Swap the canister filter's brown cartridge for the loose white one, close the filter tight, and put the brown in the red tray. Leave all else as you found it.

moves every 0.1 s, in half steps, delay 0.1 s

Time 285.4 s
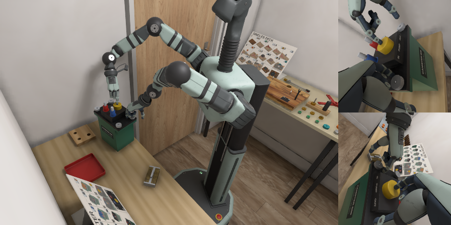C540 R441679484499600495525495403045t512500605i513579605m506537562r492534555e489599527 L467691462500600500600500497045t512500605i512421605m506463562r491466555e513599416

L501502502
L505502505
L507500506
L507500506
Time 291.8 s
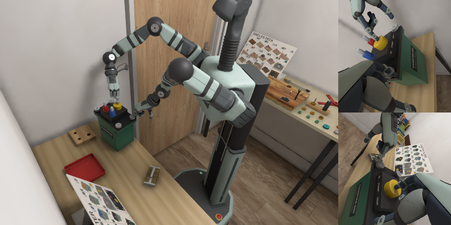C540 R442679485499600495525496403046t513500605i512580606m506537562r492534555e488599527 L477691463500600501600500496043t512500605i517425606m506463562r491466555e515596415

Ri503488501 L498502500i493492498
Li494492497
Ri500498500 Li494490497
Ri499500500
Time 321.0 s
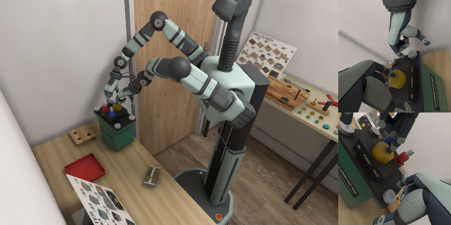C540 R434689495500600500446500416045t513500605i512579606m506537562r492534555e493592527 L453679472495600501600505493045t512500605i512421605m506463562r491466555e514598422

Li503514501
hold
R500500498
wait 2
Rt498487498
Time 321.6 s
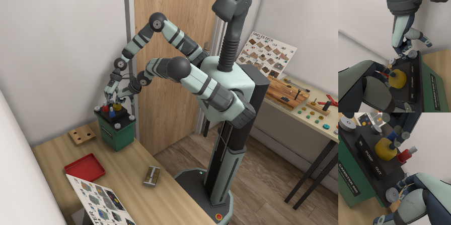C540 R434691495500600500446500416045t513500605i512579606m506537562r492534555e492594527 L453679472495600502600505493045t512500605i513422605m506463562r491466555e514597422

Rt497479494
Rt497479493
Li502514501
hold
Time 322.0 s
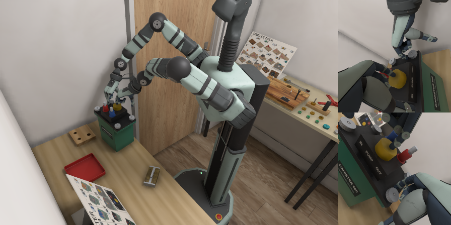C540 R434691495500600500446500416064t510482600i512579606m506537562r492534555e492594527 L453679472495600502600505493045t512500605i513422605m506463562r491466555e514597422

hold
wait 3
R495484495
R489470487500498500500
R468472465500492500500
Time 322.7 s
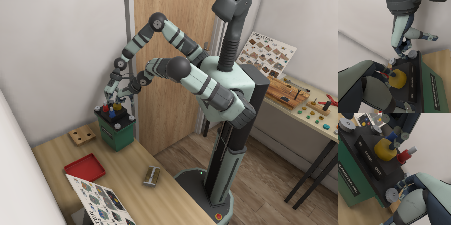C540 R434690495500600500446500416066t509479599i512579606m506537562r492534555e492593527 L453679472495600502600505493045t512500605i513422605m506463562r491466555e514597422

R446482443500488500500t500498499
R438496435500486498500
R443508438500488500500
R466522463498492500500
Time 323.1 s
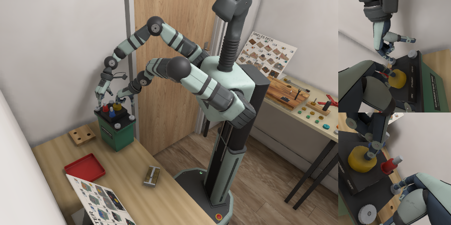C540 R424685484501600501454501411066t509479598i512579606m506537562r492534555e488599522 L453679472495600502600505493045t512500605i513421605m506463562r491466555e514598422

R487530486 Li501514501
R498520500
R500506500500500502500
hold
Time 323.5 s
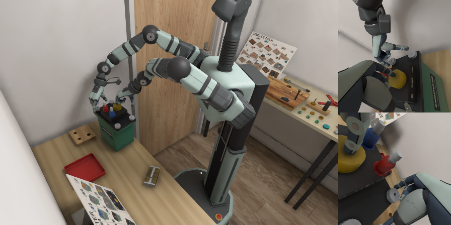C540 R419690480501600500457500410067t509479598i512579606m506537562r492534555e484606520 L453679472495600502600505493045t512500605i512422605m506463562r491466555e514597422

hold
R498502500500494500500
R495502505500488500500
R488502522 Li502514501
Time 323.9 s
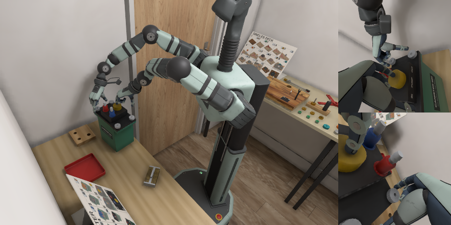C540 R419690479500600500458500409067t509479598i512579606m506537562r492534555e484607520 L453679472495600502600505492045t512500605i512421605m506463562r491466555e514597422

R486502538
R496500542500498500500
R511502540
R528502528 Li502514501
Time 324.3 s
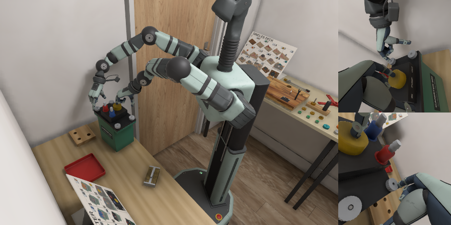C540 R417690486500600500462500407069t509478598i512583605m506537562r492534555e483609524 L453679472495600502600505492045t512500605i512422605m506463562r491466555e514597422

R540500512
R540500487 Li503513501
R529500468
R508502461
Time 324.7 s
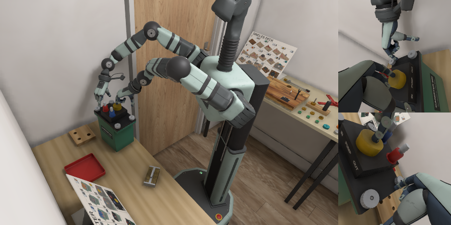C540 R423690489500600500462500407067t509478598i512578606m506537562r492534555e486603525 L453679472495600501600505493045t512500605i512421605m506463562r491466555e514597422

R491502463
R473500475
R461500490
R460500511
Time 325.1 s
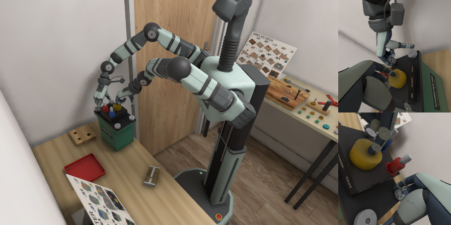C540 R423691482501600500463500407066t509478598i514576606m506537562r492534555e485605521 L453679472495600502600505493045t512500605i513421605m506463562r491466555e514598422

R468502529
R488502540
R508502541 Li501514501
R528500530
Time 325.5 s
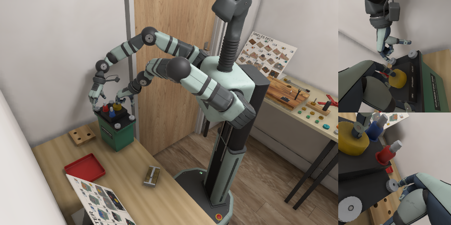C540 R417691486500600500463500407070t509478598i512584604m506537562r492534555e483609523 L453679472495600502600505493045t512500605i514422605m506463562r491466555e514597422

R540500514
R540500489 Li501513501
R533502469
R510500461
